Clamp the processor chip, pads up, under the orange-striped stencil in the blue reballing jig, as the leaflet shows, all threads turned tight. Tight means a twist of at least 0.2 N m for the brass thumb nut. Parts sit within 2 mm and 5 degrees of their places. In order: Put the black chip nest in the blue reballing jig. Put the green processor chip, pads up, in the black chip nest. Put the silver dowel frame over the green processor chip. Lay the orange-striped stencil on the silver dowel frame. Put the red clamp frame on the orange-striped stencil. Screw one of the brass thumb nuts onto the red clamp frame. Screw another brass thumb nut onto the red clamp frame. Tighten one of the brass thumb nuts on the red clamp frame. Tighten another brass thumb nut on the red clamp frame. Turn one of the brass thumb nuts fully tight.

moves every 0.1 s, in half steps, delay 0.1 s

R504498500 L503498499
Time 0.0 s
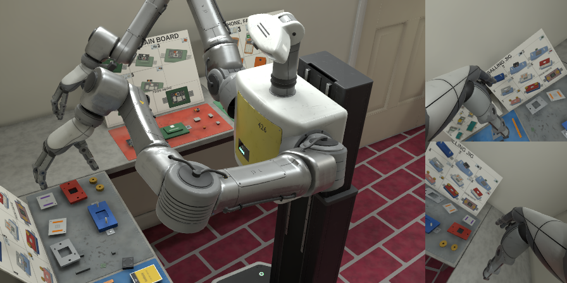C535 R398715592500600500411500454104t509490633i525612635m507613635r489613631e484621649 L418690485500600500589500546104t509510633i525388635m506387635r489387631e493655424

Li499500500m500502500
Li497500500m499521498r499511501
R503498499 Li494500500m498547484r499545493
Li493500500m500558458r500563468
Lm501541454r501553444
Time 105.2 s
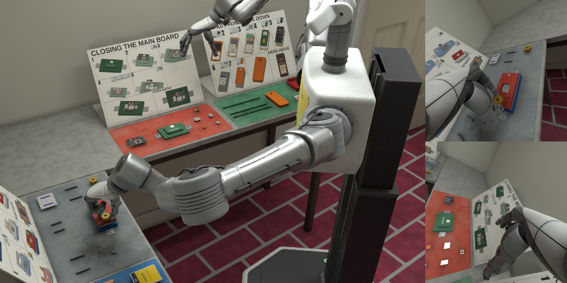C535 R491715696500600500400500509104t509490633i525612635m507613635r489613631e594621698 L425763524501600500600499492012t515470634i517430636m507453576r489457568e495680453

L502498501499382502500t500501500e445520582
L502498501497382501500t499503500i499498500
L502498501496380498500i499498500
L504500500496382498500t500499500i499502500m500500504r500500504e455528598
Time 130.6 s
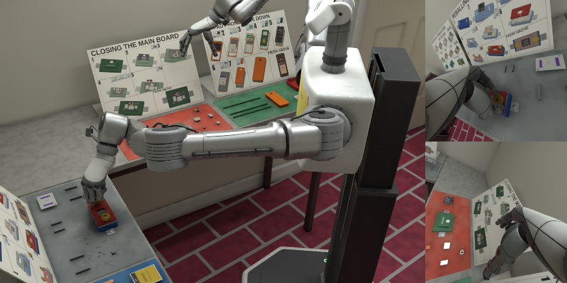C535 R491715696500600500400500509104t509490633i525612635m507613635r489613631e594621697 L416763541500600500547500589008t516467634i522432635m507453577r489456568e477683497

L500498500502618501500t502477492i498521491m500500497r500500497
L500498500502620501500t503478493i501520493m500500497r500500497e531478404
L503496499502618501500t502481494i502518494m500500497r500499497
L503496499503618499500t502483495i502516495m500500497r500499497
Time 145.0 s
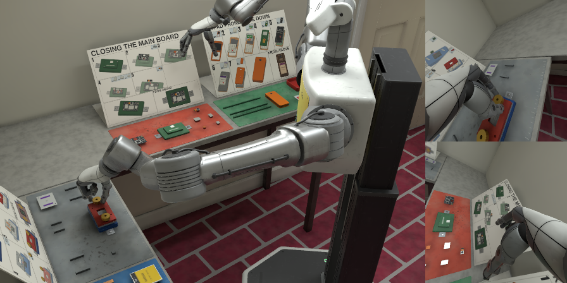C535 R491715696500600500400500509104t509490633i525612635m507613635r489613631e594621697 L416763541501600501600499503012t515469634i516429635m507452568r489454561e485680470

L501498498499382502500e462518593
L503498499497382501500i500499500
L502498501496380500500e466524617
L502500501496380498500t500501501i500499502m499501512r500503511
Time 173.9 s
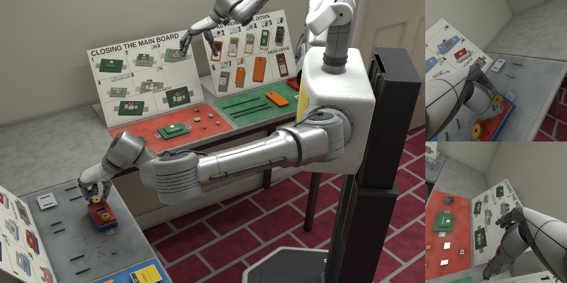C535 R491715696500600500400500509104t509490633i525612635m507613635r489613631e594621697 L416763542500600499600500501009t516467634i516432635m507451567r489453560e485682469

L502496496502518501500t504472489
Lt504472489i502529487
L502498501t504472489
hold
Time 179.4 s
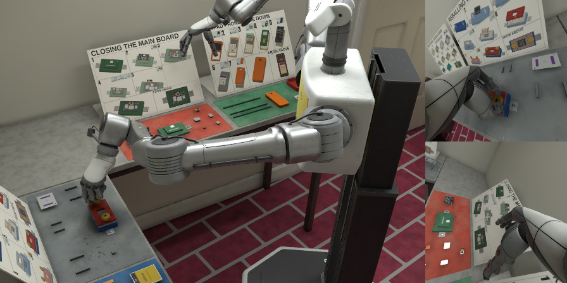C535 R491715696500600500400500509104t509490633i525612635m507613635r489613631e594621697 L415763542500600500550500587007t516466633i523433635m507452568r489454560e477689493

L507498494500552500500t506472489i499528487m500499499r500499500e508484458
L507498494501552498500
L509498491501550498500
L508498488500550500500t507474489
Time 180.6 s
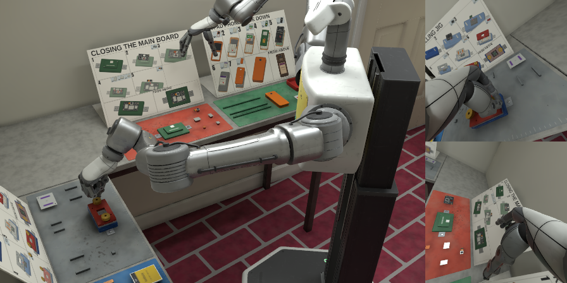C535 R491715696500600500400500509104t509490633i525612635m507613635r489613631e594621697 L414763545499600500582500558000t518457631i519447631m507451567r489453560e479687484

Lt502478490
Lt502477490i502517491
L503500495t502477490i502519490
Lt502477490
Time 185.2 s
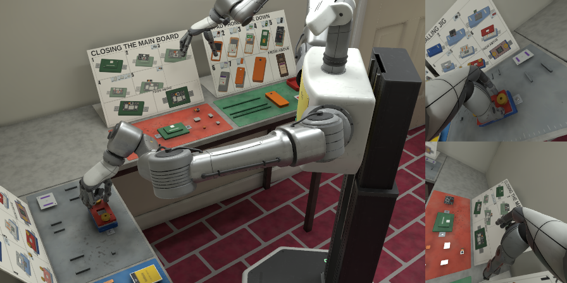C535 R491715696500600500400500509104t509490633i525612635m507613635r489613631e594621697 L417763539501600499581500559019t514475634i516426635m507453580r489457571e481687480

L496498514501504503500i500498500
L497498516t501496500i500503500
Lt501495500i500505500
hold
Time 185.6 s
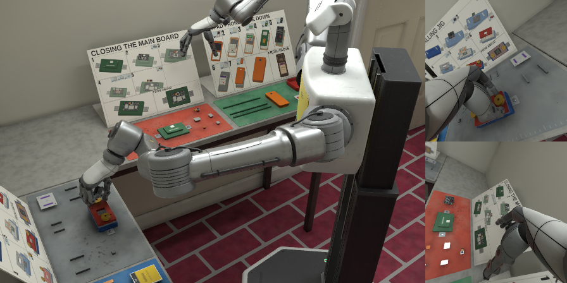C535 R491715696500600500400500509104t509490633i525612635m507613635r489613631e594621697 L416763542500600500582500557017t515473634i517427636m507453580r489457571e480687481

Lt501495500i500505500
L502498496i500500499
Lt501496500
Lt500495498i501508498
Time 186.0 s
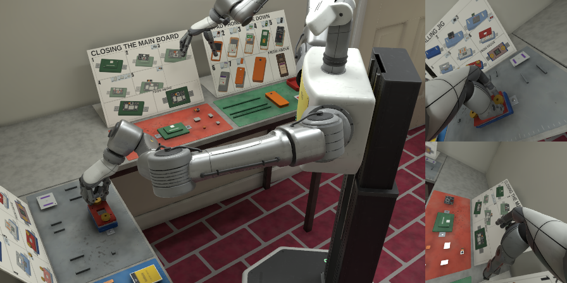C535 R491715696500600500400500509104t509490633i525612635m507613635r489613631e594621697 L416763542500600500582500557011t515468634i516429636m507453580r489457571e480687481

Lt502484495i503520495m500500497r500499497
Lt503474490i505530489r500500497
Lt503471488i505531487m500500496r500500497
Lt503471488m500500497r500500497
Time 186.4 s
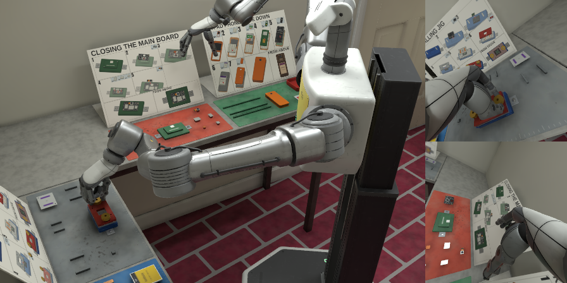C535 R491715696500600500400500509104t509490633i525612635m507613635r489613631e594621697 L416763541500600500582501557009t516467634i516432635m507452577r489456568e480687481

Lt503471488m500500497r500500497
Lt503471489m500500497r500500497
Lt503471489m500500497r500499497
Lt503471489m500500497r500499497
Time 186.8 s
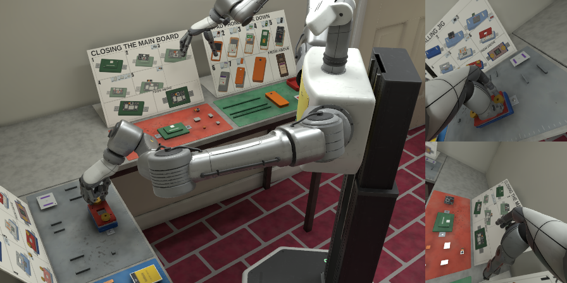C535 R491715696500600500400500509104t509490633i525612635m507613635r489613631e594621697 L416763541499600500582501557008t516467634i518432635m507452574r489456565e480687481

L503498499500508500500t503471488m500500497r500499497
L503498499500520500500t503471488m500500497
L503498499500528500500t503471489m500500497r500499498e507488481
L503498499500532500500t503471489m500499498
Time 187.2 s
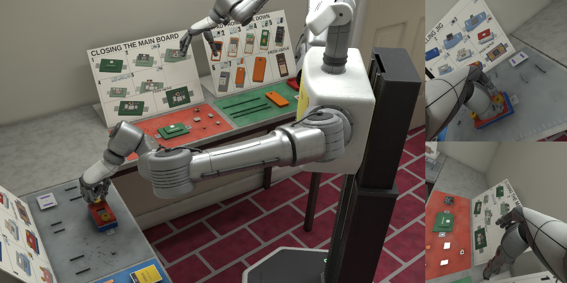C535 R491715696500600500400500509104t509490633i525612635m507613635r489613631e594621697 L416763541500600499585501553008t516467634i518432635m507452570r489455562e481687480

L501498498503532499500t503472489r500498499
L501498498503532499500t503471489
L503498499502532501500t503471489
L503498499500534500500t504471489
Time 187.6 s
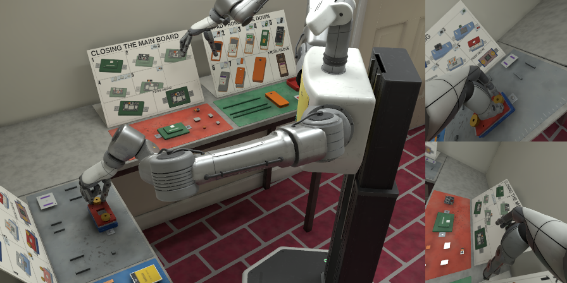C535 R491715696500600500400500509104t509490633i525612635m507613635r489613631e594621697 L416763541500600500594500533009t516467634i517432635m507451568r489453560e482685475

L503498499500526500500t504471488
L503498499502514501500t504471489
Lt504471489
Lt503471489
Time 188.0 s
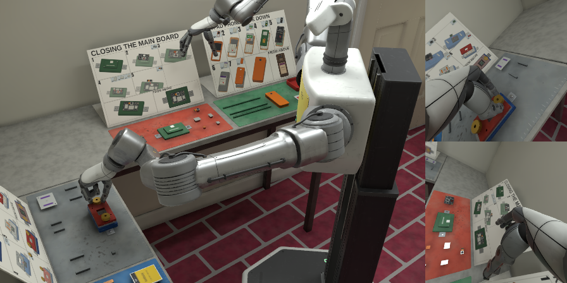C535 R491715696500600500400500509104t509490633i525612635m507613635r489613631e594621697 L416763541499600499599501517009t516466634i517431635m507451568r489453560e484685471

Lt504472489
Lt502485496i502516495
Lt500499500i500501500
Lt500501500i500499500
hold
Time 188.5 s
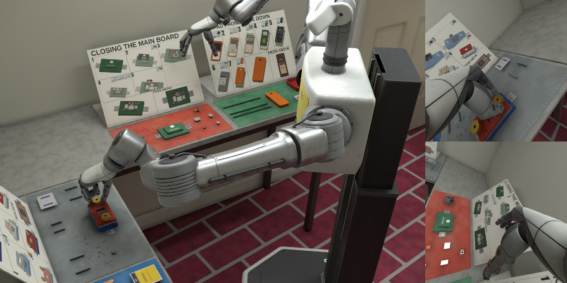C535 R491715696500600500400500509104t509490633i525612635m507613635r489613631e594621697 L416763542499600500599501517011t516468634i516430636m507451568r489453560e484685471

Lt500501500i501500500
hold
Lt499505500i500496500m500500501
Lt499506499i500495499m500501505r500502505
L501498498t499504500i499496499m500502508
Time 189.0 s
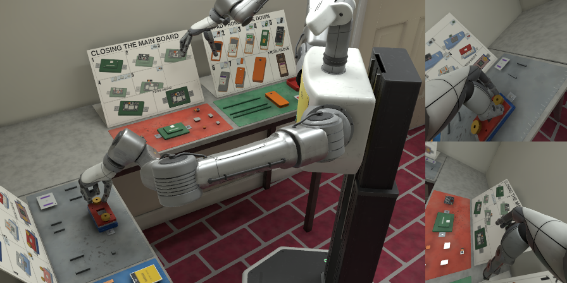C535 R491715696500600500400500509104t509490633i525612635m507613635r489613631e594621697 L416763542499600500599501516016t515471634i517427636m507451569r489453560e484685471

Li499500500m499502508r500501506
Lm499500506r500501506
Lm500500502r500501505
Lm500500502r500501504
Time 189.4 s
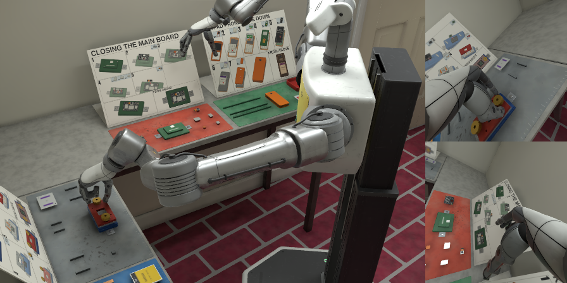C535 R491715696500600500400500509104t509490633i525612635m507613635r489613631e594621697 L416763542499600500599501516019t515474634i516425636m507453578r489456569e484685471

Lm500500502r500501502
hold
L501490498
L501474498
L504464495500494500500t500502500i500498500
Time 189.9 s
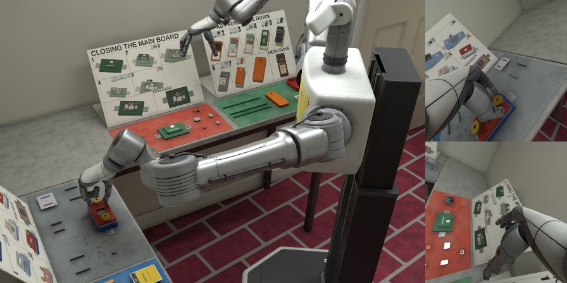C535 R491715696500600500400500509104t509490633i525612635m507613635r489613631e594621697 L416763542499600500599501516018t515474634i516425636m507454579r489457571e484685471

L508466488500482500500e498478504
L509474484500470500500e495482511
L510482483498464499500
L512488484498464499500
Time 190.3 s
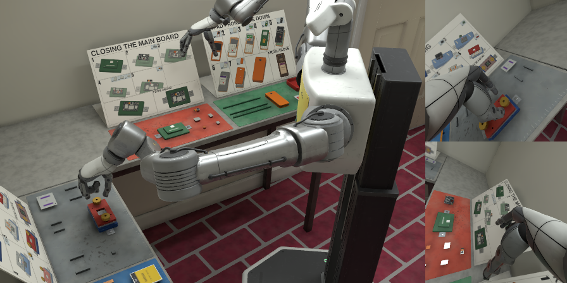C535 R491715696500600500400500509104t509490633i525612635m507613635r489613631e594621697 L416757540499600500596501527021t514476634i516423636m507453580r489457571e484680471

L511492481500464500500
L511496481500462500500
L511496481500462500500
L513498482498462499500e491500520
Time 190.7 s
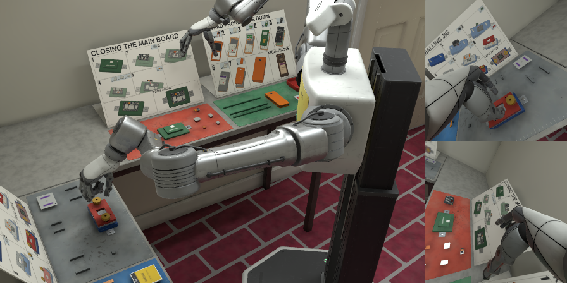C535 R491715696500600500400500509104t509490633i525612635m507613635r489613631e594621697 L418755536499600500586501552021t514476634i516423636m507453580r489457571e483681473

L512498484499462497500
L510498483498462499500
L511500481498462499500
L511500481500462500500
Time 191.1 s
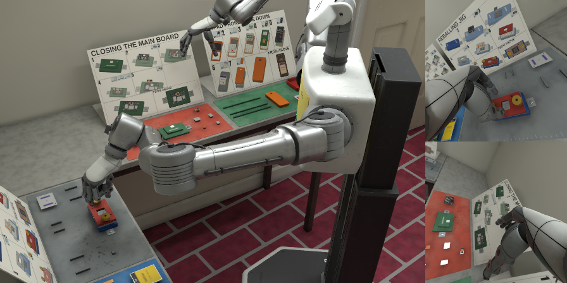C535 R491715696500600500400500509104t509490633i525612635m507613635r489613631e594621698 L421755532500600500566501575021t514476634i516423636m507453580r489457571e482682477

L511498481500462500500
L513498482500464500500e493504515
L513500482498464499500e493502519
L511502481498464499500
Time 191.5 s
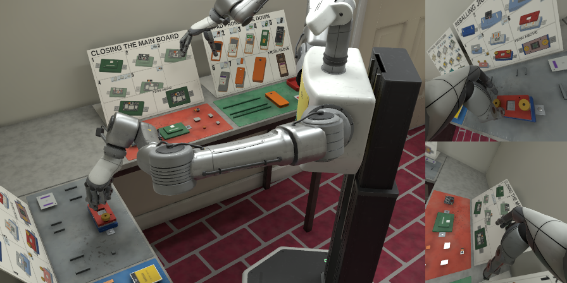C535 R491715696500600500400500509104t509490633i525612635m507613635r489613631e594621697 L422755529499600500547500588021t514476634i516423636m507453580r489457571e481682478

L510502483500462500500
L511506481500462500500e496508514
L510508483501466498500e494492517
L509514484501472498500e492490518
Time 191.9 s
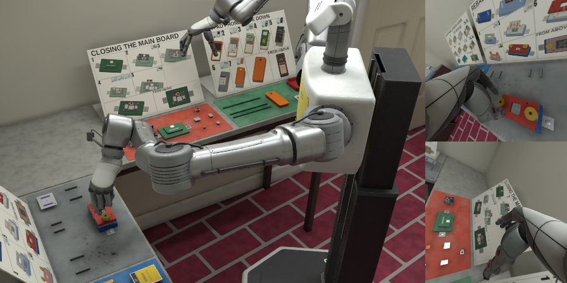C535 R491715696500600500400500509104t509490633i525612635m507613635r489613631e594621697 L424756526499600500522500598021t514476634i516423636m507453580r489457571e480684481

L506522492500482500500
L504530495
L502530496
L502520496500500500500
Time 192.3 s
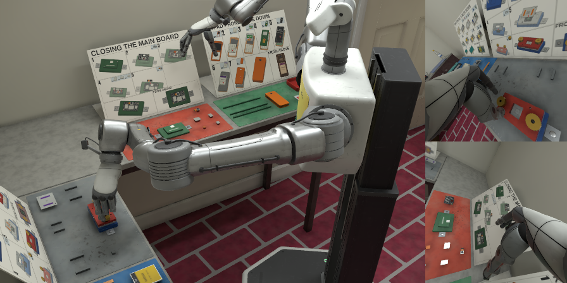C535 R491715696500600500400500509104t509490633i525612635m507613635r489613631e594621697 L425760524500600500508500600021t514476634i516423636m507453580r489457571e480684483

hold
hold
hold
Lt501496500i500505500
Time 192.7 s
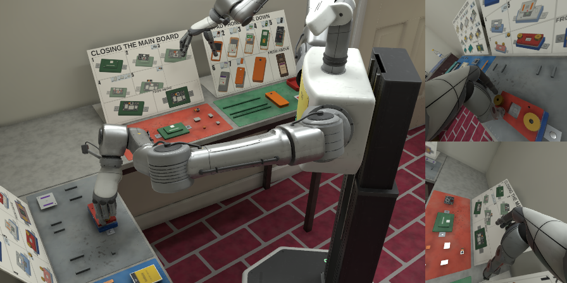C535 R491715696500600500400500509104t509490633i525612635m507613635r489613631e594621697 L425763524500600500508500600021t514476634i516423636m507453580r489457571e480686483

Lt501495500i500506500
Lt501495500i500506500
Lt501496500i500507499
Lt500496500i500507499
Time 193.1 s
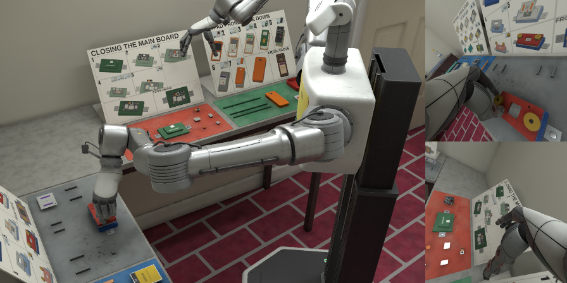C535 R491715696500600500400500509104t509490633i525612635m507613635r489613631e594621697 L425763524500600500508500600014t515471634i517429636m507453580r489457571e480686483

Li500504500
Lt500500499i500502500
L503500499t501489497i502512496m500500499r500500498
Lt502477493i504524491m500500497r500500497
Lt503470489i506530487m500500496r500500497
Lt503471489r500500497
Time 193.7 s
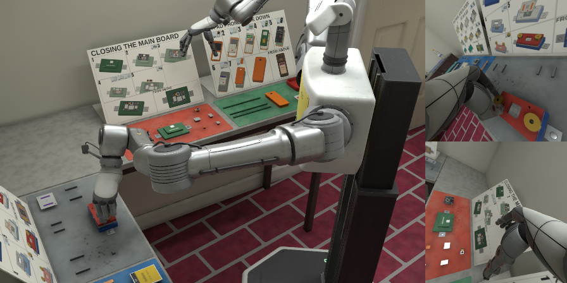C535 R491715696500600500400500509104t509490633i525612635m507613635r489613631e594621697 L425763524500600500508500600009t516468634i517432635m507453579r489457570e480686483

Lt503471489i506530487m500500497r500500497
Lt503471489m500500497r500500497
Lt503471489m500500497r500500497
Lt503471489m500500497r500499497
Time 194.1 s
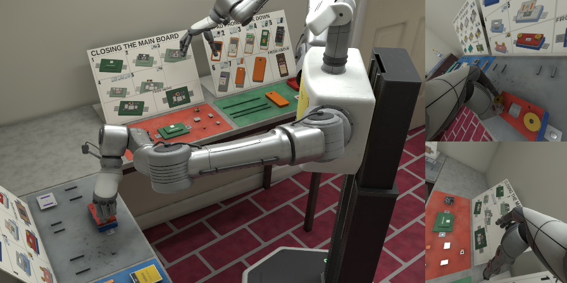C535 R491715696500600500400500509104t509490633i525612635m507613635r489613631e594621697 L425763524500600500508500600008t516467634i516432635m507453574r489457566e480686483

L501498498500510500500t503471489m500500497r500499497
L501498498500528500500t503471489m500500497r500499497
L503498499500540500500t503471489m500500497r500499498
L503498499500546500500t503471489m500499498
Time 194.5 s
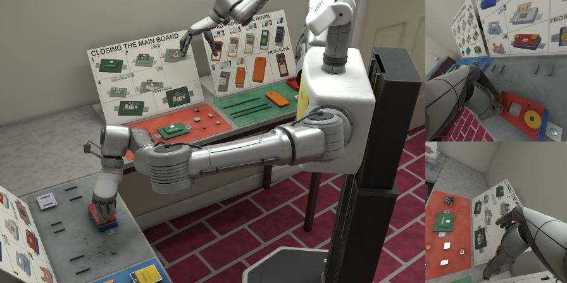C535 R491715696500600500400500509104t509490633i525612635m507613635r489613631e594621697 L425763524500600499520501598008t516467634i516432635m507453570r489455562e481685480

L503498499502548501500t503471489m500499498r500498499e510486469
L503498499502548501500t503472489m500499499
L503498499502546501500t503472489m500499499
L501498498500546500500t502472489
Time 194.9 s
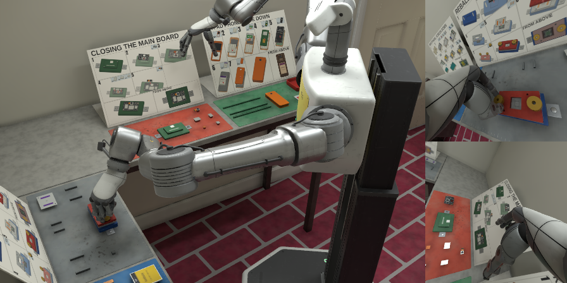C535 R491715696500600500400500509104t509490633i525612635m507613635r489613631e594621697 L425763524500600499551501586009t516467634i516432635m507452568r489453560e483682474

L501498498500548500500t502472489
L503498499502548501500t502472489e517486464
L503498499502546501500t502472489
L503498499502546501500t502472489
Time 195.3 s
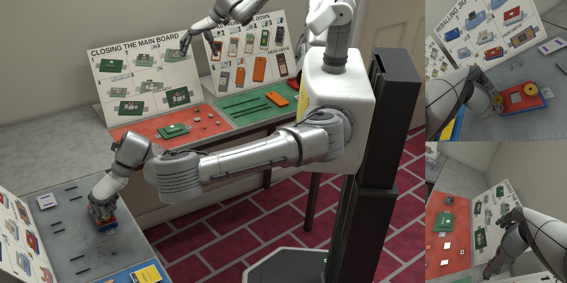C535 R491715696500600500400500509104t509490633i525612635m507613635r489613631e594621698 L425763524500600499577500564009t516467634i516432635m507451568r489453560e486680466

L503498499502546501500t502472489
L503498499502548501500t502472489
L503498499502548501500t502472489
L503498499502548501500t502472489e520488470
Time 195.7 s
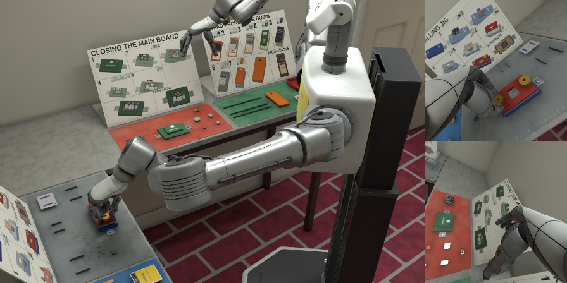C535 R491715695500600500400500509104t509490633i525612635m507613635r489613631e594621698 L425763524500600499594501535009t516467634i516432635m507451568r489453560e491679459

L502498501501546498500t502472489
L502498501501546498500t502472489
L503498499502546501500t502472489
L503498499502546501500t502472489
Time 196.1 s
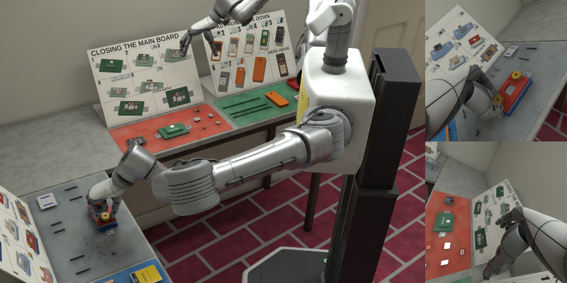C535 R491715695500600500400500509104t509490633i525612635m507613635r489613631e594621697 L425763524500600499600500502009t516467634i516432635m507451568r489453560e494677453

L503498499502548501500t502472489
L502498501503548499500t502472489
L502498501503546499500t502472489i506531486e508478493
L502498501500546500500t502472489
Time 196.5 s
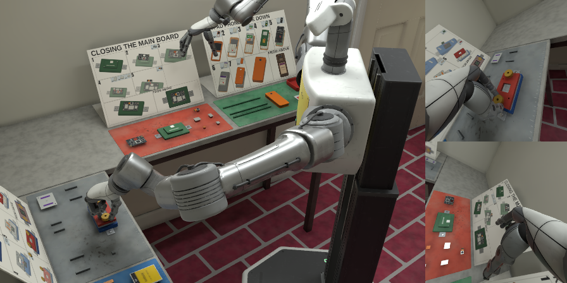C535 R491715695500600500400500509104t509490633i525612635m507613635r489613631e594621697 L425763524500600500596500472009t516467634i516432635m507451568r489453560e497675450

L502498501500546500500t502472489
L504498500501546498500t502472489
L504498500502538501500t502472489
Lt502472489
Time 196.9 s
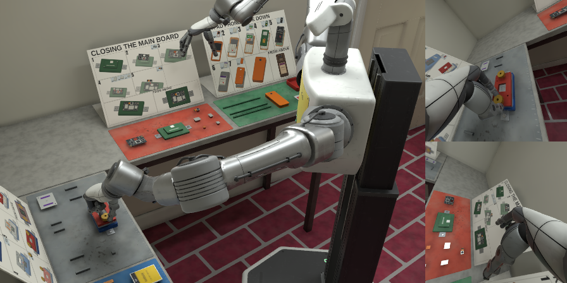C535 R491715695500600500400500509104t509490633i525612635m507613635r489613631e594621697 L425763524500600500580500440009t516467634i516432635m507451568r489453560e497668452

Lt502472489
L502498501t502472489
Lt502472489
Lt502472489
Lt501485496i503516495
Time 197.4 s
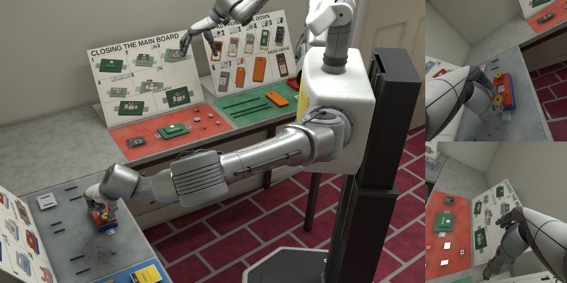C535 R491715695500600500400500509104t509490633i525612635m507613635r489613631e594621697 L425763524499600501577501436011t515469634i516431636m507451568r489453560e497668452

Lt500499500i500501500
Lt500501500i500499500
hold
Lt500500499i500500499
Li500499500
L503498499t499504500i500495500m500500501
Lt499505500i500495500m500500502r500502505
Lm500502508r500503507
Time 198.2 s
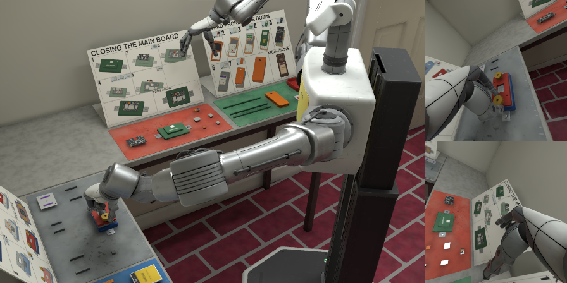C535 R491715696500600500400500509104t509490633i525612635m507613635r489613631e594621697 L425763524500600500577501436014t515471634i516429635m507451568r489453560e497667452

Lt500501500i500499500m500502508r500503507
Lm500501508r500501506
Lm500500505
Lr500500503
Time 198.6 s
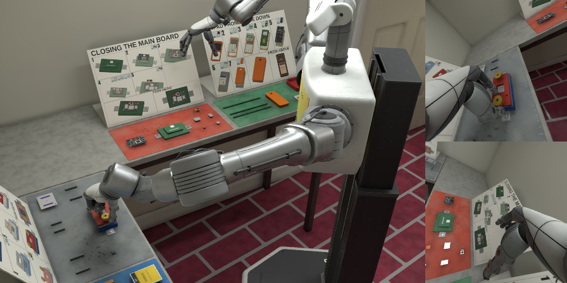C535 R491715696500600500400500509104t509490633i525612635m507613635r489613631e594621697 L425763524500600500577501436019t515474634i516425635m507453576r489457568e497667452

Lm499500502
hold
L503500499499476497500
L503500499499432497500e501552489
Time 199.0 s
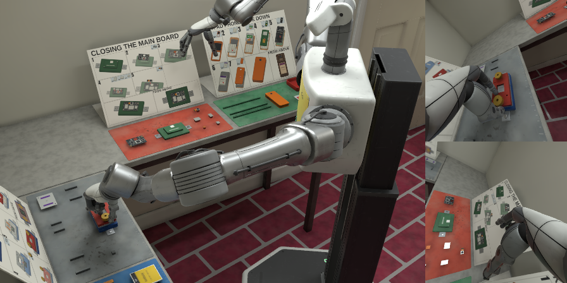C535 R491715696500600500400500509104t509490633i525612635m507613635r489613631e594621697 L425763524500600500578500437018t515474634i516425635m506453580r489457571e497667452

L503500499500396500500
L501496498500384504500e474546528
L500498500499382502500
L499496502499382502500e447520577
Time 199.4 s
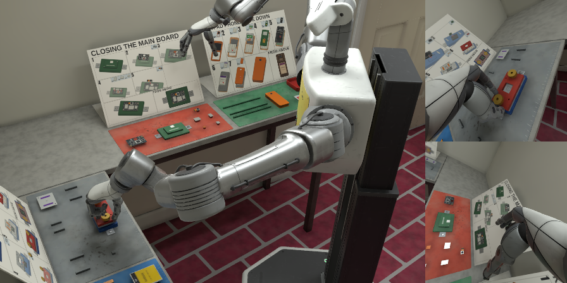C535 R491715695500600500400500509104t509490633i525612635m507613635r489613631e594621697 L425763524500600501599500513018t515474634i516425635m506453580r489457571e493678455

L504500502497406501500
L504498500496450500500
hold
hold
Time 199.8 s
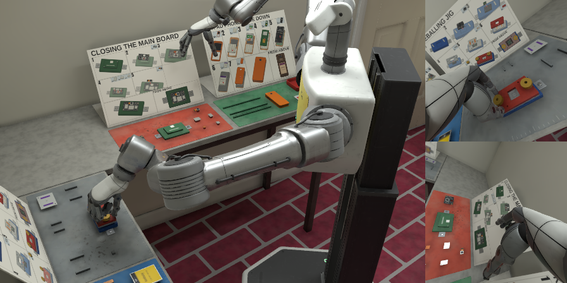C535 R491715696500600500400500509104t509490633i525612635m507613635r489613631e594621697 L425763524500600500585500553018t515474634i516425635m506453580r489457571e488680463

L501498498t500498501i500503500
Lt501497501i500505500
Lt501496500
Lt501495500i500505500
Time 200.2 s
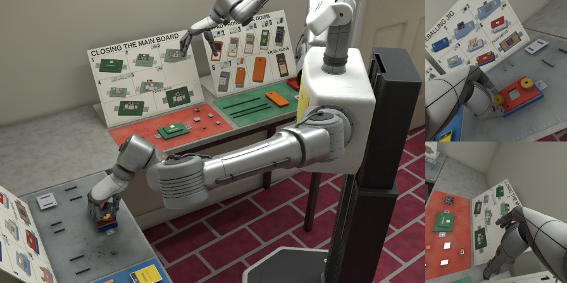C535 R491715696500600500400500509104t509490633i525612635m507613635r489613631e594621697 L425763524500600500585500553015t515472635i517428636m506453580r489457571e488680464

Lt501495500i500505500
Li500501500
Lt500495498i500507498
Lt501483495i502518494m500500497r500500497
Lt503473489i505529488
Lt503471488i506530487m500500496r500500497
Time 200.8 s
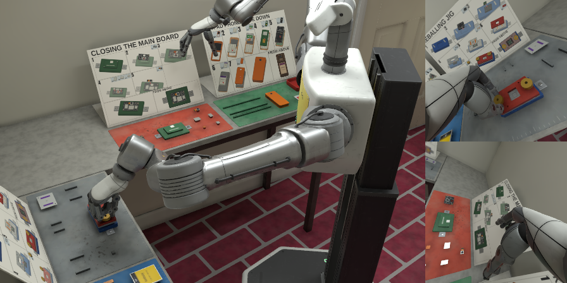C535 R491715696500600500400500509104t509490633i525612635m507613635r489613631e594621697 L425763524500600500585500553009t516468634i516431635m506453579r489457571e488680464

Lt503470488i504530487m500500497r500500497
Lt503471489m501500497r500500497
Lt503470489m500500497r500500497
Lt503471488m500500497r500500497
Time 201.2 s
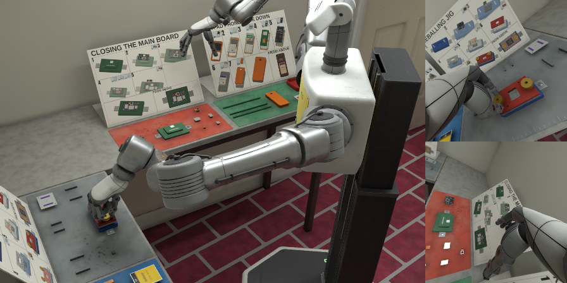C535 R491715696500600500400500509104t509490633i525612635m507613635r489613631e594621697 L425763524500600500585500553008t516467634i520432635m507453574r489457566e488680464

Lt503471488i502530487m500500497r500499497
L502498501502508501500t503471488m500500497r500499497
L502498501502520501500t503471488m500500497
L501498498500528500500t504471489m500499498r500499498
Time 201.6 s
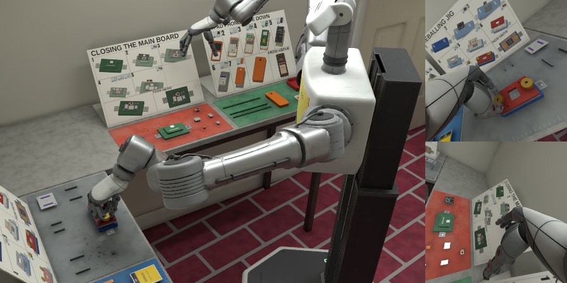C535 R491715696500600500400500509104t509490633i525612635m507613635r489613631e594621697 L425763524500600500587500550008t516466634i518432635m507453570r489456562e489680462

L501498498500530500500t504471489m500499498
L501498498500532500500t503471489m500499499r499498499
L501498498502532501500t503471489m500499499
L503498499502532501500t504471488e513490482
